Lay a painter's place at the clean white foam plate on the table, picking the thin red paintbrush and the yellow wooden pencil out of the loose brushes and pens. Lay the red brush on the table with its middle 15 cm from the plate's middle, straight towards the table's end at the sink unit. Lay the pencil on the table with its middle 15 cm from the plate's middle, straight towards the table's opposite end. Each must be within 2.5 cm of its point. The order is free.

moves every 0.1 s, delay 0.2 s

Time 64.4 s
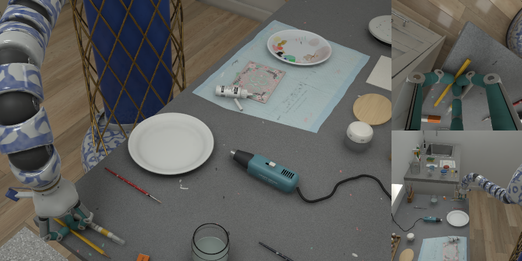C544 R435695373512599497558495582003t500486632i506504631m494504632e410617439

R500491502m504497497e500491499
R500482501e501482499
R500474501t500503499e501474499
R501471501e502472499
R501473502e501474499
R501480501e501481499
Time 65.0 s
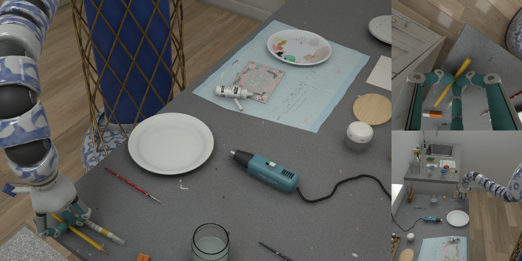C544 R434690373512599498558495581003t500486632i506504631m494504632e410612439

Re502489499
hold
R501499501
hold
hold
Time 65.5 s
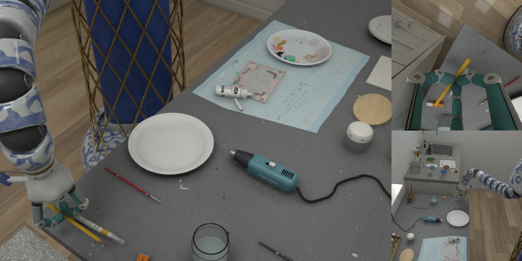C544 R435683374512599498558495581003t500486632i506504631m494504632e410604439

R506497507
R512495514
R522494524500502500500
R530493531501505500500
R536496537502513500500
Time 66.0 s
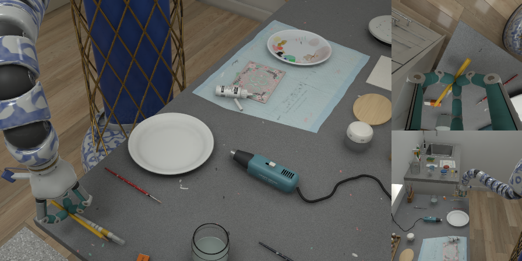C544 R437683376512599498558495581003t500486632i506504631m494504632e409605441

R539498539503522501500
R538499538504532501500
R537499537505538501500
R533500535505542502500e511504511
R532498533505544502500e513503510
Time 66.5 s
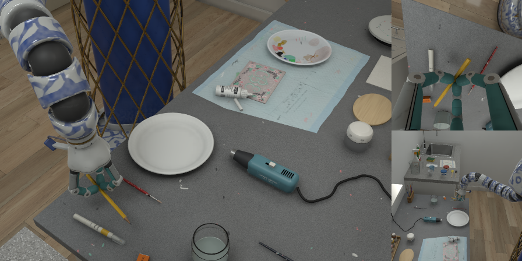C544 R452681392509600497579494561003t500486632i506504631m494504632e408609448

R531499531504545502500e516502509
R531499531504546502500
R531499532503546503500
R531499533503547503500
R531500533503547503500
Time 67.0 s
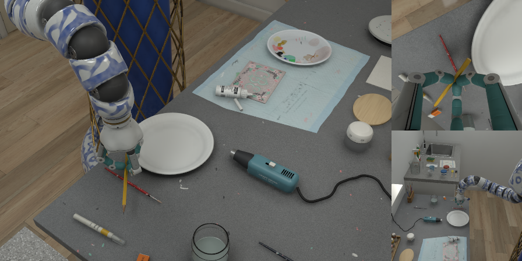C544 R465681406505600499600495499003t500486632i506504631m494504632e414610453

R532499533502547503500
R532499533501547503500
R532500535501548504500
R533499534500548504500e532507514
R533499533500548504500e530501511
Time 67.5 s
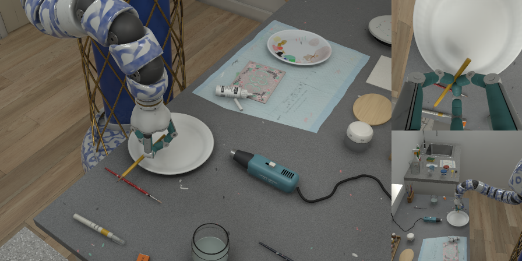C544 R478681420499600500575500434003t500486632i506504631m494504632e425615459

R532499533499548504500e526495509
R531500533499547504500e526494508
R531499533498547504500e526492508
R533499534498547504500e528492509
R535499536497547504500e531492511
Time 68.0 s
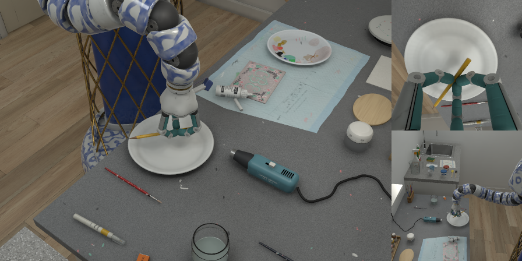C544 R492681435494600501512502401003t500486632i506504631m494504632e438616464

R537499538497543504500e534493514
R538500540497536503500e535494516
R537506540498526502500e534500519
R534516537498516501500e531507522
R526525529499508501500e525511521
